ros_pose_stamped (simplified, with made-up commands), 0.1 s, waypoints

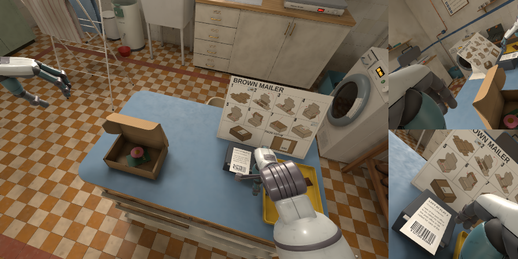R 793 -290 106, 5 -11 -99, 100 2 5, 119, tips 21 -17 150, 30 134 151, 6 134 152. L 739 421 320, 18 -24 -95, -67 68 -30, 56, tips 21 -20 153, 30 -96 155, 6 -97 155. Base. Camera 441 -116 730, 60 14 -79, 28 -96 5
right_pose: {position: {x: 0.7932, y: -0.2899, z: 0.1060}, orientation: {x: 0.700, y: 0.712, z: -0.021, w: 0.055}}
right_gripper: {position: 0.1190}
right_thumb: {thumb_x: 0.0210, thumb_y: -0.0175, thumb_z: 0.1496}
right_index: {index_x: 0.0299, index_y: 0.1339, index_z: 0.1514}
right_middle: {middle_x: 0.0058, middle_y: 0.1344, middle_z: 0.1522}
left_pose: {position: {x: 0.7391, y: 0.4210, z: 0.3203}, orientation: {x: -0.369, y: 0.917, z: -0.148, w: 0.038}}
left_gripper: {position: 0.0564}
left_thumb: {thumb_x: 0.0208, thumb_y: -0.0196, thumb_z: 0.1531}
left_index: {index_x: 0.0302, index_y: -0.0962, index_z: 0.1546}
left_middle: {middle_x: 0.0057, middle_y: -0.0966, middle_z: 0.1547}
base: {forward: 0.0000, left: 0.0000, turn_left: 0.000}

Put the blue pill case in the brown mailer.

right_pose: {position: {x: 0.8128, y: -0.3571, z: 0.0760}, orientation: {x: 0.716, y: 0.696, z: -0.027, w: 0.051}}
right_thumb: {thumb_x: 0.0215, thumb_y: -0.0186, thumb_z: 0.1501}
right_middle: {middle_x: 0.0058, middle_y: 0.1349, middle_z: 0.1525}
left_pose: {position: {x: 0.7391, y: 0.4206, z: 0.3196}, orientation: {x: -0.373, y: 0.916, z: -0.145, w: 0.035}}
left_gripper: {position: 0.0566}
left_thumb: {thumb_x: 0.0209, thumb_y: -0.0194, thumb_z: 0.1531}
left_index: {index_x: 0.0302, index_y: -0.0963, index_z: 0.1546}
base: {forward: 0.0000, left: 0.0002, turn_left: 0.001}
